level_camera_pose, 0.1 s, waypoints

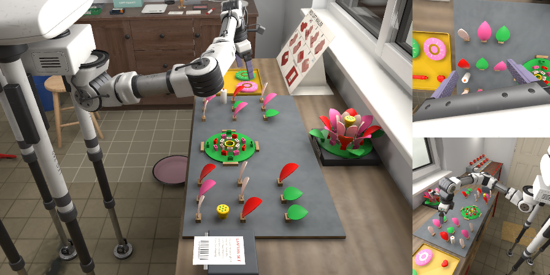R 131 541 1220, 23 97 3, 26 -3 -97, 110. Base. Camera 733, -2 57 82, 100 3 0
R533635555523597503526497403110 B500500500

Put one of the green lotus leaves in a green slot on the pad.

R530638555507600501506501400110 B500501500
